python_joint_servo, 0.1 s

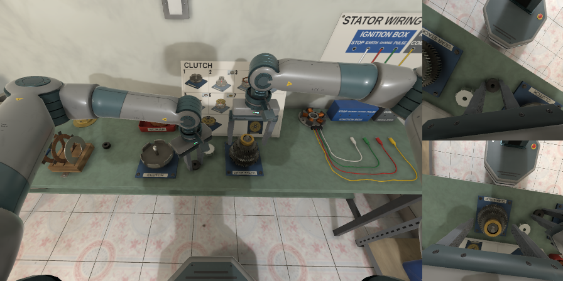R joints 87 34 -90 113 -93 90 -100, 542 -126 872, 0 0 -100, 2 100 0, 110. L joints 82 25 -100 113 -102 81 -51, 506 61 777, 0 0 -100, -63 78 0, 38. Torso joints 643. Base. Head 0 50. Camera 133 0 1364, 64 0 -77, 0 -100 0
right.servo_j([1.511, 0.592, -1.563, 1.976, -1.630, 1.565, -1.738])
right.gripper.move(0.110)
left.servo_j([1.437, 0.439, -1.745, 1.974, -1.780, 1.408, -0.898])
left.gripper.move(0.038)
torso.move(0.643)
base.move(0.000, 0.000, 0.000)
head.move(0.001, 0.872)

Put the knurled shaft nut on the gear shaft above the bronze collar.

right.servo_j([1.596, 0.612, -1.521, 1.988, -1.527, 1.620, -1.746])
left.servo_j([1.439, 0.438, -1.744, 1.974, -1.776, 1.409, -0.898])
left.gripper.move(0.000)
head.move(0.001, 0.870)
